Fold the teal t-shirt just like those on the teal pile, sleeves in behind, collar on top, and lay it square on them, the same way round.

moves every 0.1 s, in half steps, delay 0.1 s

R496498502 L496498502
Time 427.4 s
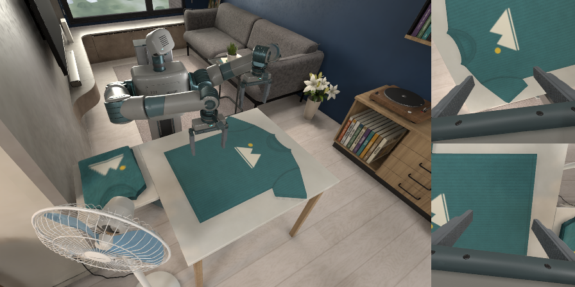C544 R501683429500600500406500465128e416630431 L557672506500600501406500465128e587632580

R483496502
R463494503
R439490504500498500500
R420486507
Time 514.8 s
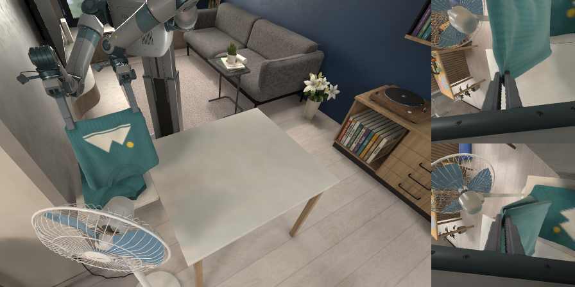C544 R372644415529579446462562569007e326650510 L426644444530579446462562569008e473542487

R502498447495500498500e481450472 L499500449
R501498423494498496500e477436464 L501500428494498496500e520552478
R500500417493498495500 L502500420494498496500e526562476
R501500419492498493500 L503500422491498496500
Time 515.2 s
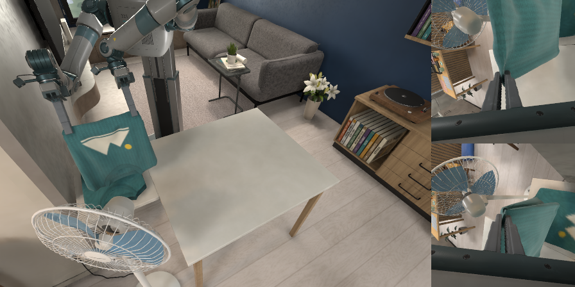C544 R373644407530578445462563568007e322645507 L426644436531577445463564568008e473544486

R504498424492500493500 L505498426
R507498429491500496500 L504498428492500497500
R506498432491500496500 L502498434492500497500
R505500435 L503500436
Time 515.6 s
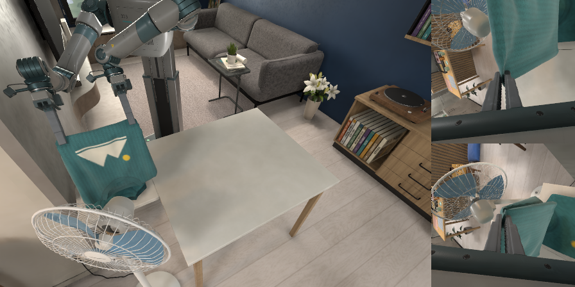C544 R374644394533575442463566565007e322639503 L427644423533575442463566565008e474550484

R506500436494500496500 L504500437494500496500
R506502441 L504502442e503544485
R506502445495500498500 L506502445495500498500e509556482
R507504447495500498500 L507504447495500498500e509558482
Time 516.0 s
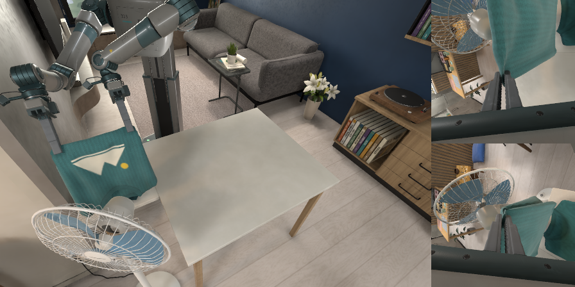C544 R375645383534573441464568563007e326633500 L428644413534573441464569563008e473553482

R509506451 L508508449
R510508453496502497500 L509512451496500497500
R507514456496502497500 L507516452
R507518465 L505520462
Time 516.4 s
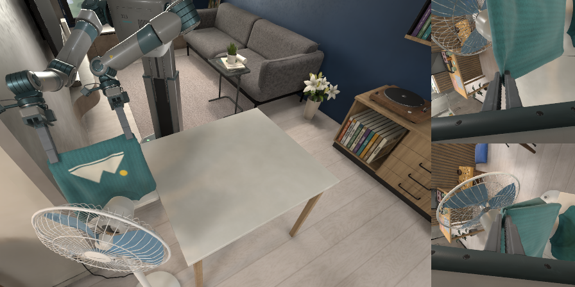C544 R377646374534572440464569562007e331627496 L429646404535571439465570562008e473559481

R501520475496500497500 L503520471497500499500
R501514488 L501516484
hold
hold
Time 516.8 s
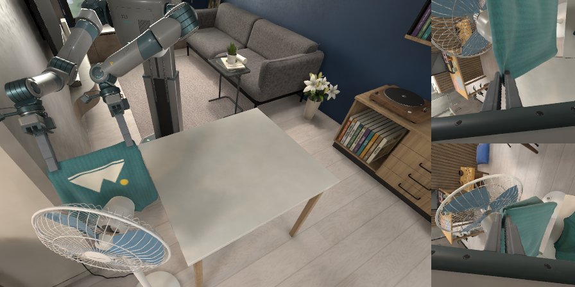C544 R378649369535571439465571561007e334623495 L430649399536571439465571561008e472562479

hold
hold
hold
L496500505
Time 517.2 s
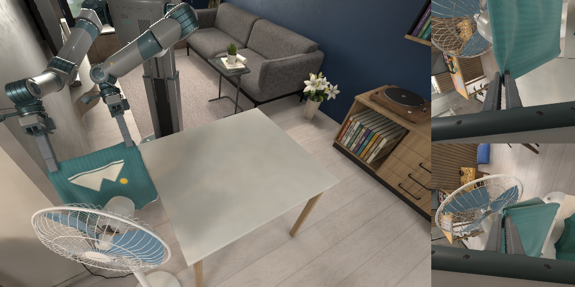C544 R378649369535571439465571561007e334623495 L430649399536570439465571561008e472563479

R495498507 L494502505
L492502506
hold
L494500505
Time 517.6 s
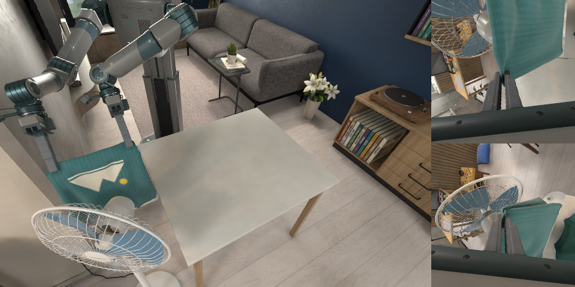C544 R377649369535571439465571561007e334623495 L430649399536570439465571561008e472563479

R497498508
hold
hold
hold
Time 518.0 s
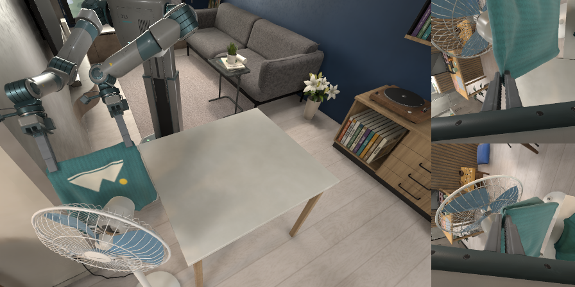C544 R377649369535571439465571561007e334623495 L430649399536570439465571561008e472563479

R495508512 L494508510
R490516516 L491518513
R487526522500500500500 L487528522
R483530529502500499500e519510502 L483534529
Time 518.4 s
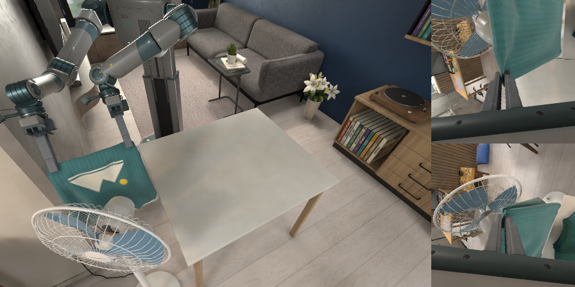C544 R377651370535571439465571561007e333624495 L429651400535571439465571561008e471564479

R482536536e514520506 L480536535501500502500
R480538539503500501500 L479538538503500501500
R478542545 L477540543504500503500e489532492
R474542547504500503500 L474544547
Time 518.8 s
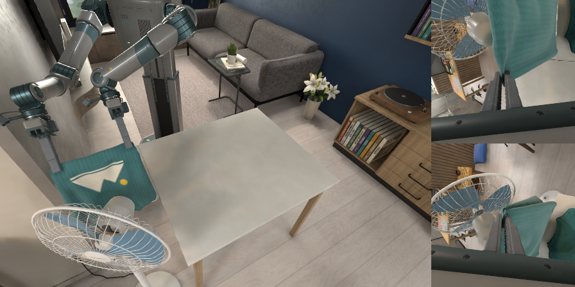C544 R374657375535572439464570562007e331631498 L426656404535571439465570562008e470566478

R471546553 L471548553505500502500
R468548557505500502500 L466550557505500502500
R466552560505500502500 L466552560506500504500
R465552563506500504500 L463554564506500504500
